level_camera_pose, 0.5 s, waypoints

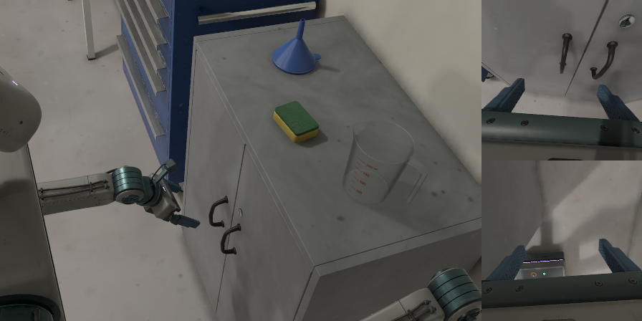R 435 1016 472, 0 100 0, 36 0 -93, 110. L -5 1216 924, 63 71 31, 45 0 -89, 110. Camera 1853, 8 74 67, 99 -11 0
R609754368500600500536500407110 L499804481563571531545500411110

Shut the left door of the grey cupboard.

L497802480563571531545500410110
